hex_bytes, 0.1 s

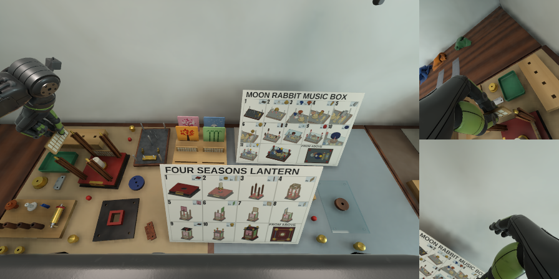R 290 113 434, 0 100 -1, 0 1 100, 96, tips 15 -12 123, 21 106 124, 4 106 125, -13 107 122, -28 104 102. L -474 448 340, 6 100 1, 99 -6 11, 0, tips 15 -39 125, 23 -51 126, 7 -54 125, -10 -43 56, -22 -42 50. Base. Head 0 55. Camera 684, 0 82 57, 100 0 0

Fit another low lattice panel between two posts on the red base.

80080080080080080000080080080080080080080080080080080080080080080080280B8277FA83781FFFF800800800800800800800800800800800800800800800800800800800800
